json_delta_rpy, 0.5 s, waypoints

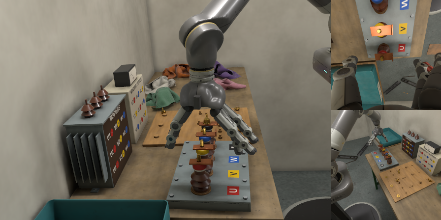R 576 455 167, 4 1 -100, -98 20 -4, 152, tips 0 -91 176, 30 124 157, 0 90 178, -30 123 158. Camera 546 1253 573, 14 -93 -35, -99 -11 -10

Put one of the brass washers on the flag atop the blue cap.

{"arm": {"position": {"x": -16.3, "y": -49.3, "z": 12.2}, "rotation": {"roll": 0.2, "pitch": 0.6, "yaw": -6.1}, "grip": 0.79, "thumb": {"thumb_x": 0.0, "thumb_y": 17.5, "thumb_z": -0.1}, "index": {"index_x": 0.0, "index_y": 0.1, "index_z": -0.1}, "middle": {"middle_x": 0.0, "middle_y": -22.8, "middle_z": -0.1}, "ring": {"ring_x": 0.0, "ring_y": 0.9, "ring_z": -0.9}}}
